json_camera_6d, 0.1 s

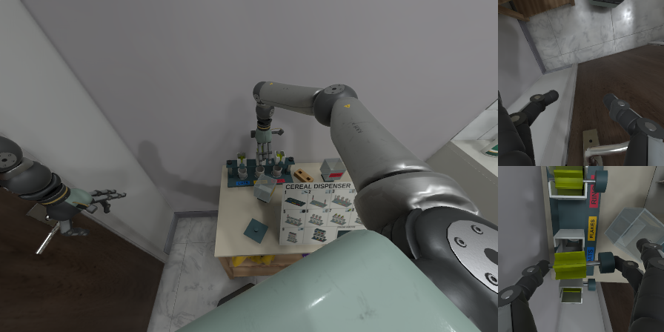R 65 -74 850, 0 67 74, 17 73 -66, 81, tips 0 -52 145, 23 79 144, 0 47 147, -23 78 145. L -511 180 553, -1 67 75, -30 71 -64, 60, tips 0 40 145, 23 -103 129, 0 -38 147, -23 -102 129. Base. Head -25 48. Camera 810, 0 -67 -75
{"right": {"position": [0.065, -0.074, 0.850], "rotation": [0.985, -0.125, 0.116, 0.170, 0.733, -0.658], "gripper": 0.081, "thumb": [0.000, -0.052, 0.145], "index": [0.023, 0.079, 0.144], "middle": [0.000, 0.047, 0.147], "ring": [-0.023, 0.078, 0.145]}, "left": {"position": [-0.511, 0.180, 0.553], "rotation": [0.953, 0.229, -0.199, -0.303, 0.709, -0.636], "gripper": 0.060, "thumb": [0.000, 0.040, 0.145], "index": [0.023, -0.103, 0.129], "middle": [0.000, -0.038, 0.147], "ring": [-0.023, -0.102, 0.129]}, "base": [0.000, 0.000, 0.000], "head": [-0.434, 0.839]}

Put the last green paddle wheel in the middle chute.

{"right": {"position": [0.067, -0.074, 0.861], "rotation": [0.997, -0.054, 0.053, 0.075, 0.744, -0.664], "gripper": 0.065, "thumb": [0.000, -0.039, 0.145], "index": [0.023, 0.079, 0.144], "middle": [0.000, 0.028, 0.145], "ring": [-0.023, 0.079, 0.145]}, "left": {"position": [-0.512, 0.180, 0.553], "rotation": [0.953, 0.229, -0.199, -0.303, 0.709, -0.636], "gripper": 0.061, "thumb": [0.000, 0.040, 0.145], "index": [0.023, -0.102, 0.130], "middle": [0.000, -0.039, 0.147], "ring": [-0.023, -0.102, 0.129]}, "base": [0.000, 0.000, 0.000], "head": [-0.431, 0.839]}
